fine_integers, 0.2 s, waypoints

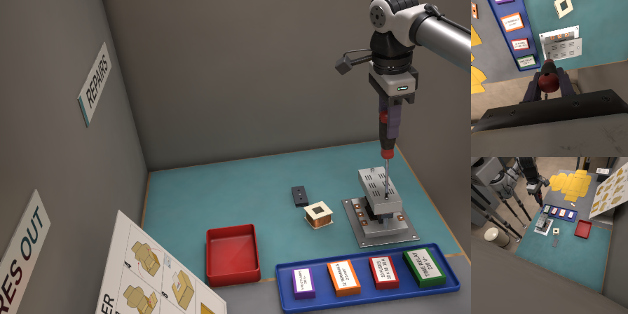R 565 -28 273, 1 0 -100, 4 -100 0, 31. Base. Camera 846 821 785, 2 -85 -53, -99 6 -13
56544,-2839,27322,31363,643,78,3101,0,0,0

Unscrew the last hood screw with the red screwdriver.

56672,-2787,27022,30025,9136,95,2170,-10,-9,0
